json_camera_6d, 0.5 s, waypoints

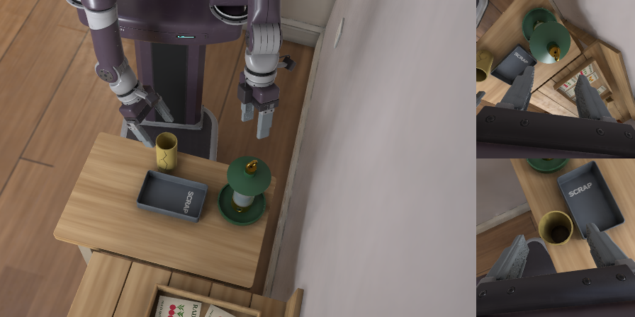R -215 -76 1375, 41 66 63, -46 74 -48, 86. L 40 -81 1186, -6 74 67, 49 60 -63, 60. Base. Camera 1338, 11 -49 -86
{"right": {"position": [-0.215, -0.076, 1.375], "rotation": [0.789, 0.096, -0.607, -0.461, 0.745, -0.482], "gripper": 0.086}, "left": {"position": [0.040, -0.081, 1.186], "rotation": [0.870, -0.292, 0.398, 0.490, 0.603, -0.629], "gripper": 0.060}, "base": [0.000, 0.000, 0.000]}

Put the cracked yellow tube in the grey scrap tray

{"right": {"position": [-0.200, -0.040, 1.416], "rotation": [0.789, 0.096, -0.607, -0.461, 0.745, -0.483], "gripper": 0.086}, "left": {"position": [0.040, -0.081, 1.186], "rotation": [0.870, -0.292, 0.397, 0.490, 0.603, -0.630], "gripper": 0.060}, "base": [0.000, 0.000, 0.000]}
